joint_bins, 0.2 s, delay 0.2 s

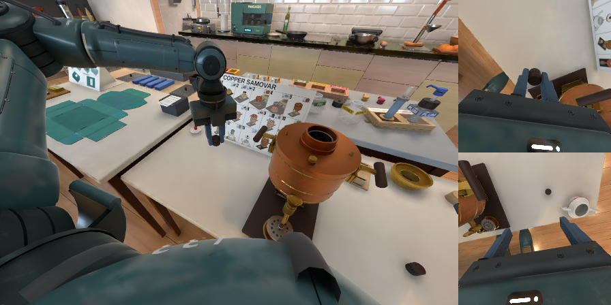R joints 117 76 -90 123 -70 108 57, 330 -320 282, 0 1 -100, -13 -99 -1, 98. L joints 122 46 -116 111 109 -81 100, 419 199 211, 0 0 -100, 66 -75 0, 25. Torso joints 315. Base. Head 22 45. Camera 105 30 506, 66 26 -70, 37 -93 0

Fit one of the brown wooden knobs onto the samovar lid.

128 128 128 128 128 128 128 226 128 128 128 128 128 128 128 29 128 134 153 112 128 128
